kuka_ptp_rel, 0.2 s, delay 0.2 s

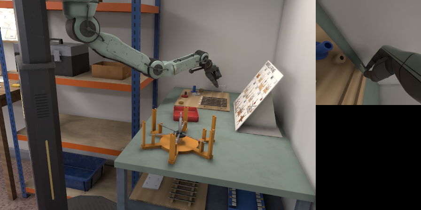R joints -6 55 47 8 -51 -48, 949 102 63, 42 -28 -86, 72 68 13, 0, tips 19 47 148, 22 67 150, 8 54 76, -13 51 68. Torso joints 539. Base. Camera -207 -1142 470, 47 82 -32, 87 -49 3

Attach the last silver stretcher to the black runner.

PTP_REL {A1 0.00, A2 0.04, A3 0.07, A4 -0.02, A5 -0.11, A6 0.02}
